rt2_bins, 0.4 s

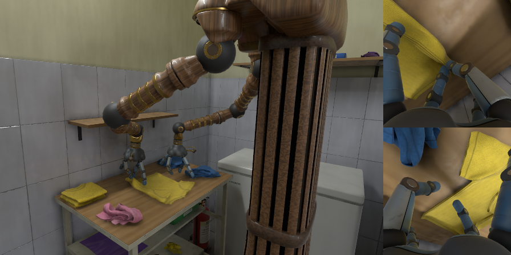R 588 -186 58, 2 7 -100, 12 99 7, 47, tips 0 -34 179, 145 0 159, 0 33 179, -146 0 158. L 734 44 64, 10 4 -99, 10 99 5, 0, tips 0 10 182, 116 0 177, 0 -6 182, -129 0 171. Base. Camera -284 890 592, 57 -81 -17, -82 -58 3

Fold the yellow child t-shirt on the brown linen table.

0 77 130 123 118 130 120 193 128 128 128 128 128 128 128 128 128 128 128 128 126 117 120 138 132 128 255 128 128 128 128 128 128 128 128 128 128 128 128 128 128 128
